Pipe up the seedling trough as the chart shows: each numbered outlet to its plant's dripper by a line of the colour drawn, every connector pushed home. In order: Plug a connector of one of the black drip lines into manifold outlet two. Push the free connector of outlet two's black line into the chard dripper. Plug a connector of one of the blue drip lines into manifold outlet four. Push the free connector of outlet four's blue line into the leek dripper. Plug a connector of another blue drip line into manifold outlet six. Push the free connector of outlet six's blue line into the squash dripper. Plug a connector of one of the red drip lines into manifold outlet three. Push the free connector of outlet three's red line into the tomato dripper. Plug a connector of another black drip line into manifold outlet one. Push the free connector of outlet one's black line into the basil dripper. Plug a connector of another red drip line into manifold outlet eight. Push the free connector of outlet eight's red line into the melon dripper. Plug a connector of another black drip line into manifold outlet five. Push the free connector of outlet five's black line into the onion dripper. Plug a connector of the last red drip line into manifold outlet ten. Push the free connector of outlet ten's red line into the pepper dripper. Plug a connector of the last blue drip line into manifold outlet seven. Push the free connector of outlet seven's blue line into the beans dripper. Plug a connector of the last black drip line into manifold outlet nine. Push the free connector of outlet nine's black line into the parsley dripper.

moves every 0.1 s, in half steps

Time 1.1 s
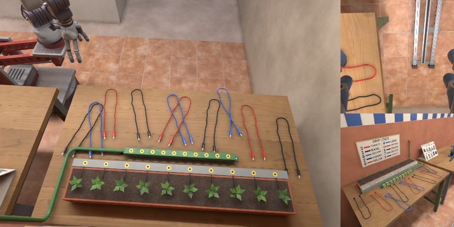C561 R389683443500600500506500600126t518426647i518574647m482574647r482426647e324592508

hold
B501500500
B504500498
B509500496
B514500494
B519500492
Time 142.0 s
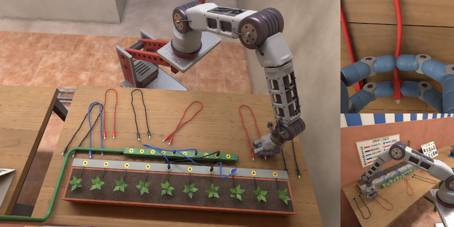C561 R614734330500600499600500501000t518492629i518506630m482511629r482489629e575610393

R498466501t500517488i500474480m500476483r500525483
R500472500t500517487i500474479m500475482r500526482
Ri500473478m500475481r500526481
Rt500518486i500472477m500474480r500527480
R500500500
hold
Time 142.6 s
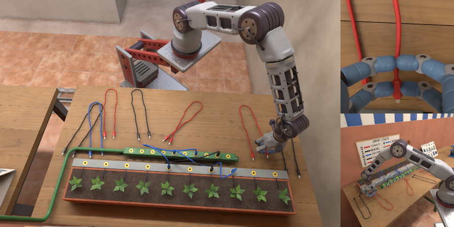C561 R614729330500600499600500501000t518493629i518506630m482511629r482489629e574607394

R496488502
R490470507
R478434514500502500500
R464398523500506500500
R454366530500512500500
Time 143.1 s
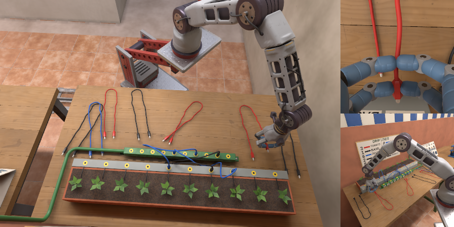C561 R609713334500600498600500498000t518493629i518507630m482511629r482489629e570597399

R451356533500522500500
R450352536500534500500
R449354539502546499500
R449356539503552501500
R449360539503556501500
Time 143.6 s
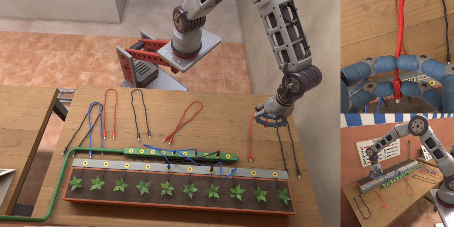C561 R596676343500600498593499464000t518493629i518507630m482511629r482489629e556573417

R447360542502558499500
R445362543502560499500
R443364544501562502500
R442366542501562502500
R437366544502562499500
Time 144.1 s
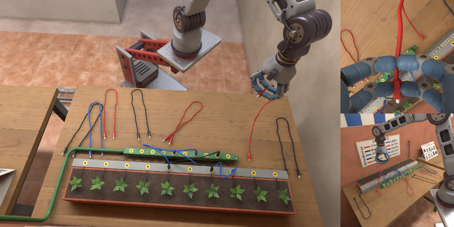C561 R582641354500600497562498421000t518493629i518507630m482511629r482489629e543559437

R434370543502562499500
R428376544502566499500
R423386544502570499500
R426416536502564499500
R440462523501552502500
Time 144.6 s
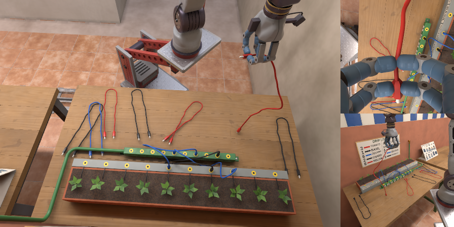C561 R564615364500600498510498401000t518493629i518507630m482511629r482489629e532553454

R457526502501538502500
R468588484501530502500
R480634470500526500500
R488652464500522500500
R493656461500518500500
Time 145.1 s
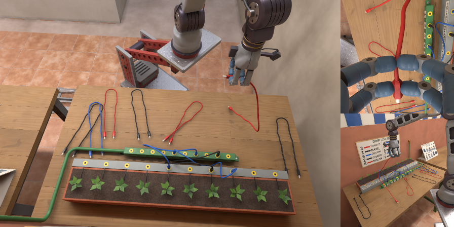C561 R557641359499600499486499401000t518493629i518507630m482511629r482489629e532554450

R493658457500520500500
R492650458494530496500
R486640456482544490500
R483618457467556480500
R479594459452568471500
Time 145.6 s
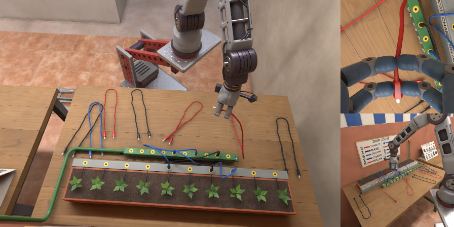C561 R554677348506599484451489414000t518493629i518507630m482511629r482489629e534559434

R477570460443572467500
R477556460440570466500
R479548459438564465500
R480542456437558463500
R477538455438554465500
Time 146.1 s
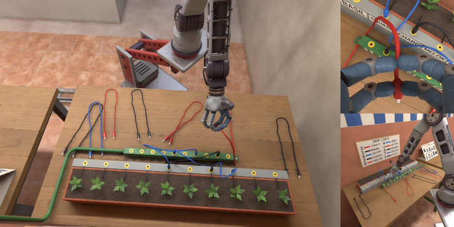C561 R549690336509574433409479465000t518493629i518507630m482511629r482489629e533561429

R482534456438544465500
R484536455437538467500
R488538455437532472500
R489542457436526475500
R491548460435520479500
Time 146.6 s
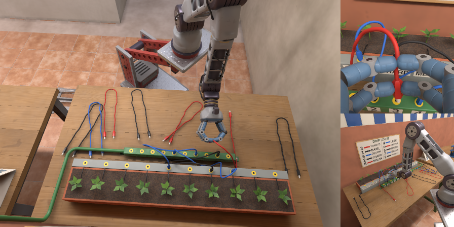C561 R544698324499529404400496500000t518493629i518507630m482511629r482489629e542582401

R494560468436514485500
R499566478447510494500
R499558489469504499500
R500540496485502500500t501518486
hold
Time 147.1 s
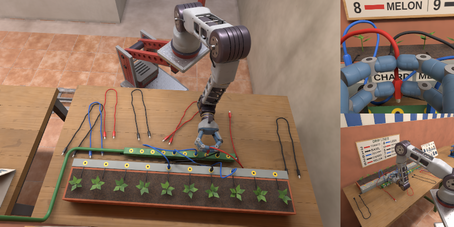C561 R544711321493499400400501507000t518493630i518507630m482511629r482489629e549615379

R502508499498500501500
Rm500473479
hold
hold
R501506502502500499500
R502514504
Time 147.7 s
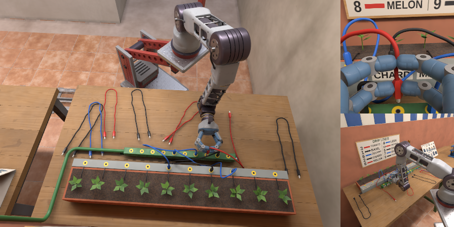C561 R544712321494499400400501506000t518493630i518507630m482511629r482489629e549617378

R502518504502500499500
R502518504502500499500
R500514500
R501510497
R500508496
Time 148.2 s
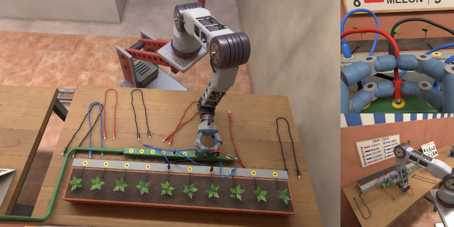C561 R544715321494500400400501506000t518493630i518506630m482511629r482489629e550620377

R500508496
R499510498
R500512500
R501516502t500519485
R501520502
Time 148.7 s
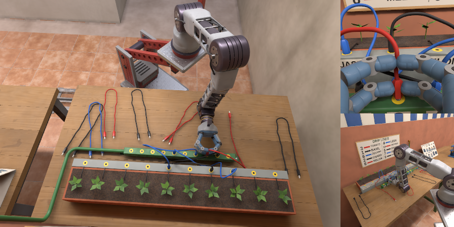C561 R544718321494500400400501506000t518493630i518506630m482511630r482489629e550622376

R501522502
R501526502i500471476r500528479
R501520502
hold
R501510502
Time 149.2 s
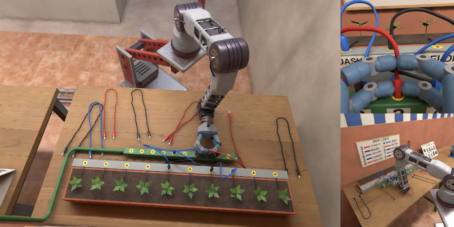C561 R544719321494499400400501506000t518493630i518506630m482511630r482489629e550625376

R500504500
R500500500
R500498500
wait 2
Rt500517487i500474479m500475481r500525482
Rt500507493i500486490m500485491r500515491
R500500500t500496499i500503498m500499499r500501499
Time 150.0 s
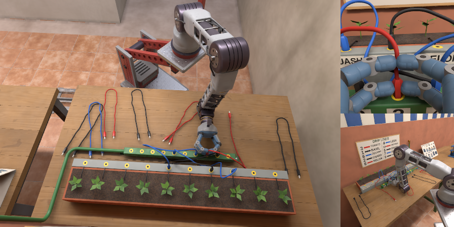C561 R544719321494500400400501506000t518492630i518506630m482511630r482489629e550624376

Rt500492500i500509500m500504501r500496501
Rt500493500i500510500m500505501r500495501
Rm500505501r500495502
Ri500503501m500503501r500498501
Rm500501500
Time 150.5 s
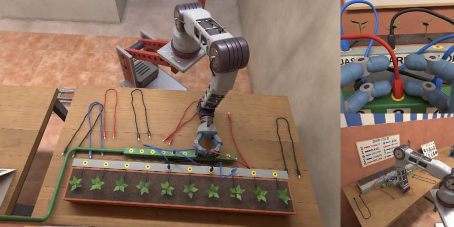C561 R544719321494500400400501506016t518484630i518516630m482516631r482484631e550624376

R500500504
R501500511
R501500522t500497501i500503500m500503500r500497500
R503498531t500496501i500504500m500504500r500496500
R503494540502500499500t500497500i500503500m500503500r500497500
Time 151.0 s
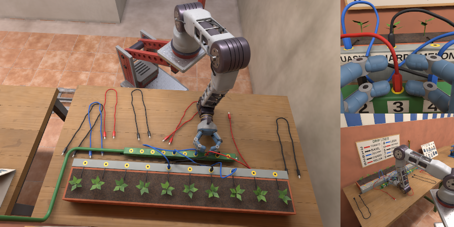C561 R544719325494500400400501506021t518481631i518518631m482518631r482482631e551624376

R504486547505500498500t500495500i500505500m500505500r500495500
R507478549518498492500t500493500i500507500m500507500r500492500
R516470550541496484500t500492501i500508500m500508500r500492500
R529464553557492476500t500495500
R539466557564492473500
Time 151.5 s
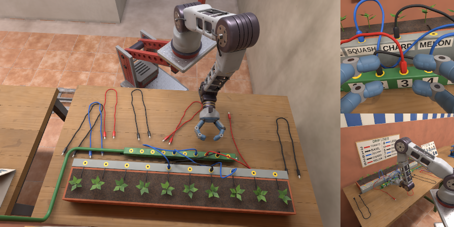C561 R548714337498525403401511505039t518472631i518527631m482527631r482473631e553603387

R547474560565492474500
R553480564564490477500
R558484564564490482500
R562488564565490488500
R566492562566488494500
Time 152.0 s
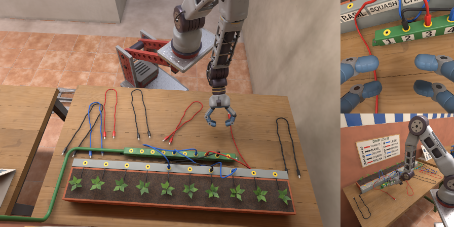C561 R562710353513571430404526508040t518472631i518528631m482528631r482472631e547572415

R568498561565486499500
R563506557567486507500
R561514551565486517500
R553522544561486523500
R546530538554488526500
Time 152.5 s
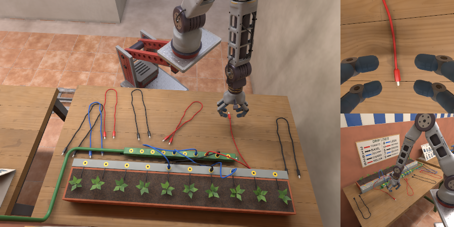C561 R577713369510597479401513509040t518472631i518528631m482528631r482472631e550568423

R533534524540492521500
R516534510524496513500
R505524502511498506500
hold
R500504500
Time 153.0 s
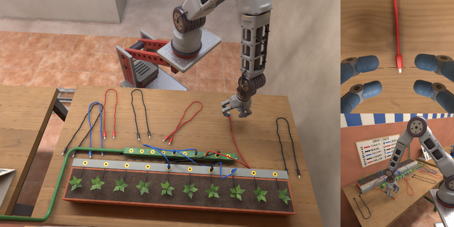C561 R581719373500600500400500506040t518472631i518528631m482528631r482472631e557575416

hold
hold
hold
R500514496500498500500t500504500i500498500m500498500r500502500
R498528492501494502500t500507500i500495500m500495500r500505500
R498548490503492501500i500491500m500491500r500505500
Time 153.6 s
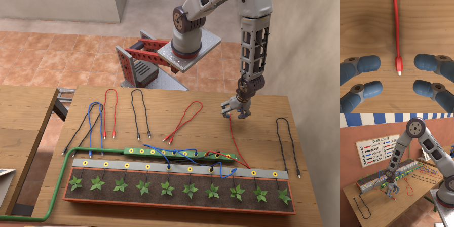C561 R581722373500600500400500504035t518475631i518526631m482527631r482474631e558576414

R498558492503492501500i500495500m500495500r500505500
R498560495i500495500m500495500r500505500
R498548496i500496500m500496500r500505500
R499534498t500502500r500504500
R500526500t500503500
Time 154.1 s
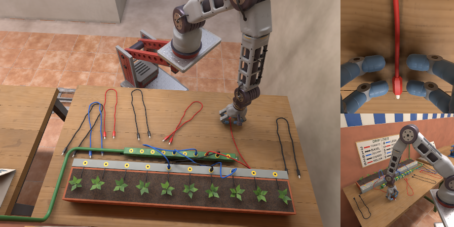C561 R580735371499600502400499501023t518479631i518518631m482518631r482481631e562585405

R500516500t500501499i500496498m500497498r500504498
R500512500t500506497i500489495m500489495r500511495
R500508500500498500500t500501500i500501500m500500501r500500501
Rt500502500i500498499m500497499r500502499
R498504501500500500500t500503500i500496499m500494498r500506498
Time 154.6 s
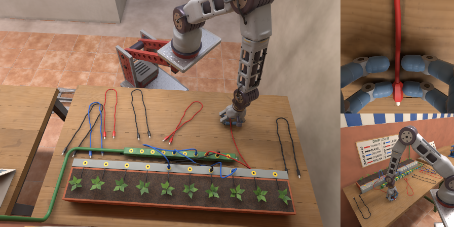C561 R580737371500600501400500500013t518484628i518513628m482514629r482486629e563587404

Rt500505499i500491497m500491496r500509496
Rt500510495i500484491m500483490r500517490
R500502500t500516491i500477484m500474482r500526482
R500494500t500515491i500479485m500473482r500527482
R501486502t500514492i500480486m500474483r500527483
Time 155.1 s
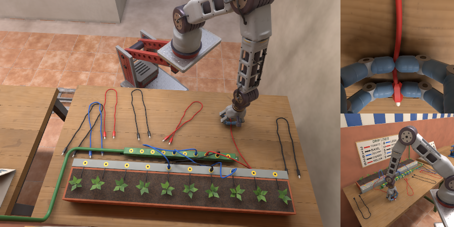C561 R580737371500600501400500500000t518490627i518506626m482511628r482488628e562587404

R501476502t501512493i500481488m500476485r500525485
R500470500t501513493i500480487m500475483r500527483
R500466500t501514491i500479485m500474481r500528481
R500468500t500516490i500477483m500472480r500529479
R500480500t500516489i500476482m500471478r500530478
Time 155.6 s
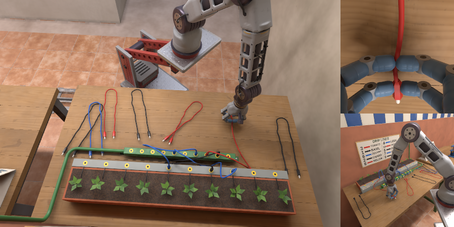C561 R580730371500600501400500500000t519491628i518506628m482511630r482489630e560582408

hold
Rt499516488i500475481r500530477
Rm500471477
R499496498
R499482489497502497500
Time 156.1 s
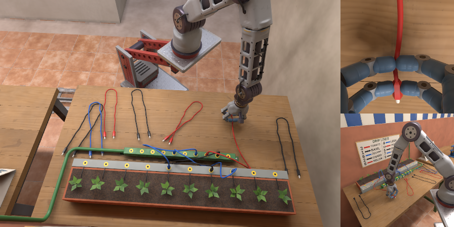C561 R580729371499600501400499500000t518492628i518506628m482510630r482489630e560581409

R503464477491502495500t501516489
R510440454481504487500
R518420433469504481500
R523412417458504475500i500475480m500470477r500531477
R530416412451504474500
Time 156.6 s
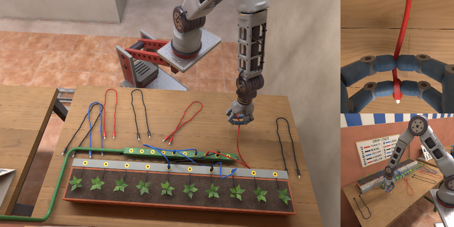C561 R584713358512597481401512502000t519492629i518506629m482510630r482489630e553572417

R534424410447502476500t500517487
R539430407444502479500r500531476
R544438405440502484500t499517487i500474478m500470476
R546442404438504489500r500531475
R548452403437506496500
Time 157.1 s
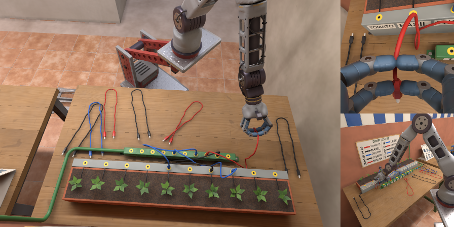C561 R594695332525574437404527494000t519492629i518506629m482510631r482489631e553570420

R550460402435508501500
R553472405433512508500i500475479
R554482407431516512500
R554504411433522517500i500475480
R550524418434526519500
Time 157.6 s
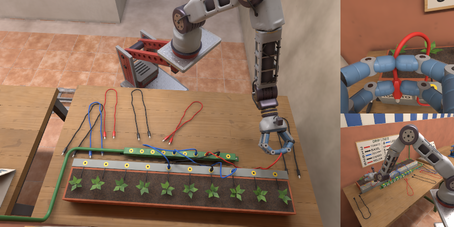C561 R606687307511529405401514493000t518492630i518505628m482510631r482489631e570587408

R543550436443526520500
R534568454457524517500
R520564476475516512500t501518486
R508550488
R501524497498500501500r500532475
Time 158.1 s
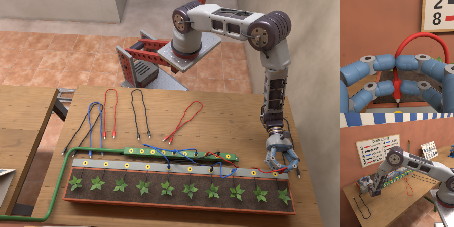C561 R612699297493499400400502507000t519491631i518505629m482510631r482488631e586617397

hold
R502502499
hold
hold
hold
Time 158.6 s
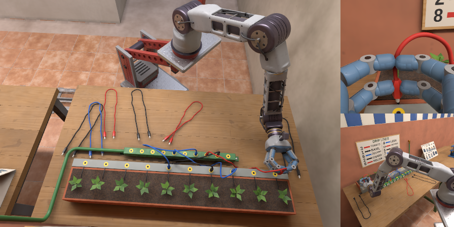C561 R612700296494499400400502506000t519491631i518505629m482510631r482489631e586618396

R500508504
R501516506501500502500
R502520508
R501518506
R499516503
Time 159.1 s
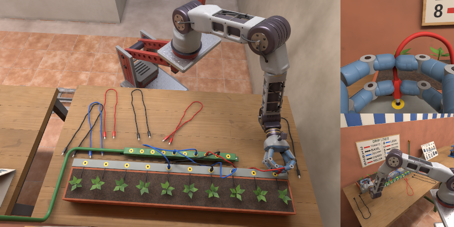C561 R612704298494500400400501506000t519491631i518505629m482510631r482489631e587620396

R499512498
R500508496
R500508496
R501510497
R500512500
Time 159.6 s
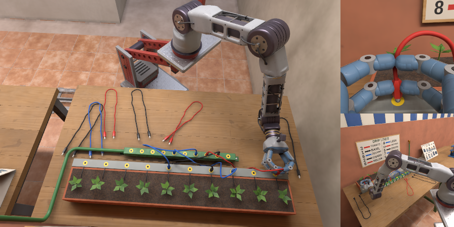C561 R612706297494500400400501506000t519491631i518505629m482510631r482489631e588623395

R500518500
R500522500
R501526502
R501528502
R501526502
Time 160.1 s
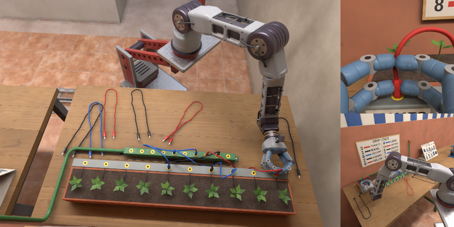C561 R612709297494499400400501506000t519491631i518505629m482511631r482489632e588625395

Rt499519485
R501514502
R500506500m500469475
R500502500i500474479r500532474
R500500500
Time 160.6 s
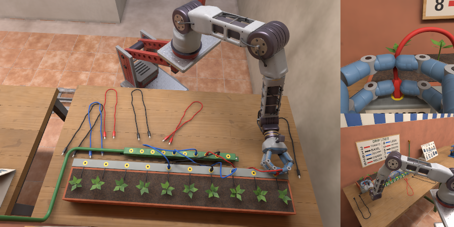C561 R612709297494500400400501506000t519492631i518506629m482510631r482489632e588624395

Rt499519484
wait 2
Rt500517486i500476481m500471478r500530477
Rt500508493i500488491m500483489r500518488
Rt501497498i500504499m500499497r500502496
Rt500493500i500510501m500505500r500496499
R499500498t500493500i500511501m500506500r500495499
hold
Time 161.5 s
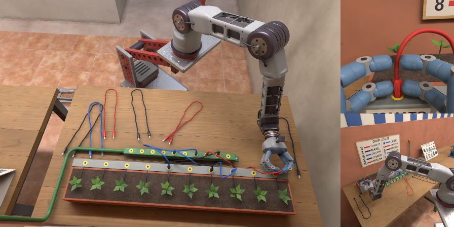C561 R612709297494500400400501506012t518486630i518513630m482514630r482486630e588624395

Ri500503500r500498500
Rt501500500m500500499
R502498504t501500500i500499500m500500499
R501498513t500501500
R502498523t500497500i500503500m500503500r500497500
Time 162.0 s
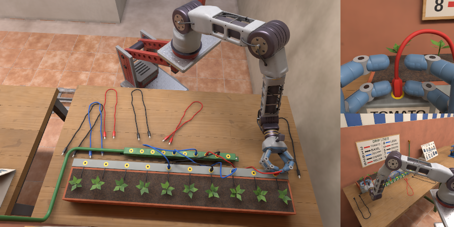C561 R612708299494500400400501506016t519484630i518516630m482516630r482484631e588624395

R501498530t499496500i500504500m500504500r500496500
R501496541
R502490552t500495500i500505500m500505500r500495500
R506482574t500493500i500507500m500508500r500492500
R506474600t500492501i500508500m500508500r500492500
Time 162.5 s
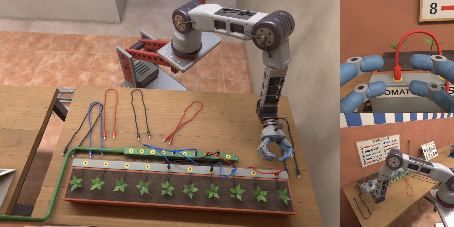C561 R613705313494500400400501506032t518476631i518524630m482524630r482476631e591618401

R507470620t500495500
R506470623
R509472597514494511500
R514474551533482529500
R516478510544470544500
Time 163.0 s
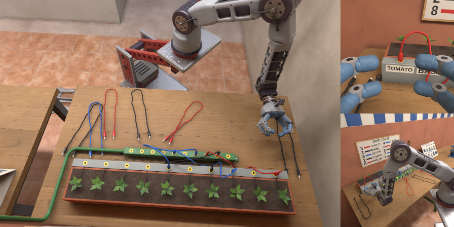C561 R616699335502514401401488497040t518472630i518528630m482528630r482472631e594602416

R520488491547462549500
R525494482545458550500
R527498477540452550500
R528502474534448550500
R526506475529444548500
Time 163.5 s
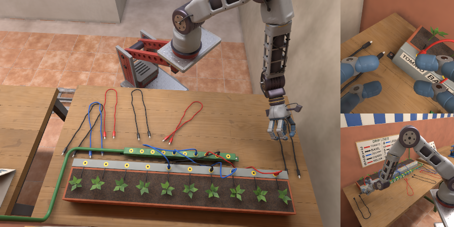C561 R624699330523552418425456451040t518472631i518528630m482528630r482472631e578585417

R528508474526442547500
R525510473523440546500
R524510476520436544500
R522512477517434543500
R520514476515434542500
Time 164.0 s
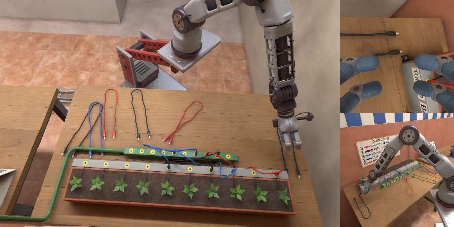C561 R630703325535576446482449416040t518472631i518528630m482528630r482472631e570584412

R522516477511432539500
R520516476510432537500
R521516479510430537500
R514518478508430536500
R514518478507430534500
